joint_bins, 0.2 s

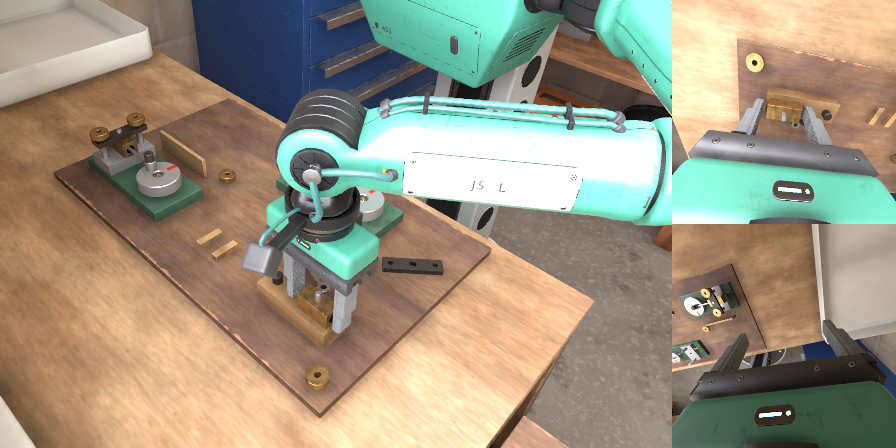R joints 114 58 -95 96 -75 105 -141, 573 -367 284, 0 0 -100, 0 -100 0, 110. L joints 88 49 -92 103 88 -86 58, 584 252 57, 0 0 -100, 7 -100 0, 59. Torso joints 533. Camera 849 528 518, -53 -52 -67, -73 68 5

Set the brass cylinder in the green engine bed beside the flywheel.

128 128 128 128 128 128 128 255 128 128 128 128 128 128 128 45 128
